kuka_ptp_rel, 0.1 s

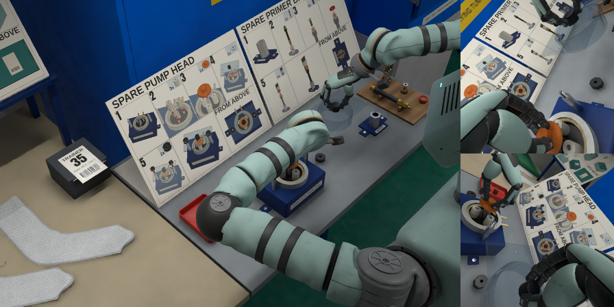R joints 95 84 -77 117 109 -59 34, 496 -199 162, 0 0 -100, 77 64 0, 14, tips 12 25 104, 20 51 105, 5 52 105. L joints 94 44 -71 114 87 -90 95, 477 -7 125, 0 1 -100, -90 43 0, 10, tips 13 -28 104, 21 -49 105, 6 -52 105. Torso joints 228. Base. Camera -151 780 1160, 51 -48 -71, -70 -71 -3

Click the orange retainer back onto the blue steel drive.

R: GRIP(0.1)
L: PTP_REL {A1 -0.19, A2 -0.04, A3 -0.02, A4 -0.15, A5 -0.21, A6 0.11, A7 0.32}
L: GRIP(0.0)
L: SET_thumb({thumb_x 0.0, thumb_y 3.0, thumb_z 1.0})
L: SET_index({index_x -0.4, index_y -1.6, index_z 0.2})
L: SET_middle({middle_x 0.0, middle_y -1.0, middle_z 0.1})
